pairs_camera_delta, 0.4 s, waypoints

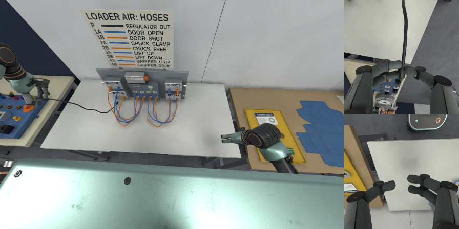R 314 137 621, 0 28 96, -100 -2 1, 22, tips 0 -20 129, 12 19 130, -12 19 130. L -618 -71 549, -24 52 82, 13 86 -50, 5, tips 0 13 130, 12 -7 131, -12 -12 131. Base. Camera 790, 0 -50 -86

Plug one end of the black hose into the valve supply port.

R: position x=-1 y=+0 z=+0 grip=+1 thumb thumb_x=+0 thumb_y=-1 thumb_z=+0 index index_x=+0 index_y=+1 index_z=+0 middle middle_x=+0 middle_y=+0 middle_z=+0 | L: position x=-5 y=-29 z=-15 rotation rx=-0.9 ry=+11.4 rz=+18.6 grip=-5 thumb thumb_x=+0 thumb_y=-14 thumb_z=-9 index index_x=+0 index_y=+12 index_z=-7 middle middle_x=+0 middle_y=+13 middle_z=-7 | base forward=+0 left=+0 turn_left=+0.0
